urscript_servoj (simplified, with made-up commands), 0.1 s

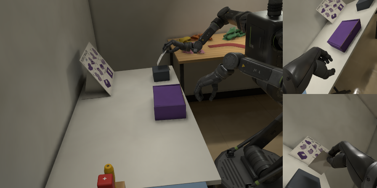R joints 74 89 -108 112 -68 -48 149, 494 -436 990, 87 1 -49, 49 0 87, 0, tips 16 47 122, 21 56 125, 5 56 124, -12 48 120, -27 54 110. L joints 55 74 -52 131 67 -62 27, 398 235 973, 4 -2 -100, -87 50 -5, 26, tips 15 -26 124, 21 -68 126, 4 -67 125, -12 -68 122, -27 -70 109. Torso joints 299. Base. Camera 694 1261 1546, 0 -89 -45, -99 5 -10
right: servoj([1.2844, 1.5504, -1.8785, 1.9477, -1.1853, -0.8361, 2.6032])
right: rq_move(255)
right: set_thumb([0.016, 0.047, 0.122])
right: set_index([0.021, 0.056, 0.125])
right: set_middle([0.005, 0.056, 0.124])
right: set_ring([-0.012, 0.048, 0.120])
right: set_little([-0.027, 0.054, 0.110])
left: servoj([0.9578, 1.2901, -0.9086, 2.2855, 1.1696, -1.0757, 0.4654])
left: rq_move(186)
left: set_thumb([0.015, -0.026, 0.124])
left: set_index([0.021, -0.068, 0.126])
left: set_middle([0.004, -0.067, 0.125])
left: set_ring([-0.012, -0.068, 0.122])
left: set_little([-0.027, -0.070, 0.109])
set_torso([0.299])
set_base([0.000, 0.000, 0.0000])

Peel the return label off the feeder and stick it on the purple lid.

right: servoj([1.2821, 1.5336, -1.8775, 1.9703, -1.1506, -0.8541, 2.5572])
right: set_thumb([0.017, 0.069, 0.110])
right: set_index([0.020, 0.036, 0.115])
right: set_middle([0.005, 0.046, 0.119])
right: set_ring([-0.012, 0.049, 0.120])
left: servoj([0.9689, 1.2609, -0.9112, 2.2532, 1.1935, -1.0798, 0.4184])
left: rq_move(190)
left: set_thumb([0.015, -0.029, 0.124])
left: set_index([0.021, -0.064, 0.125])
left: set_middle([0.004, -0.065, 0.125])
left: set_ring([-0.012, -0.065, 0.122])
left: set_little([-0.027, -0.067, 0.109])
set_base([0.000, 0.000, 0.0001])
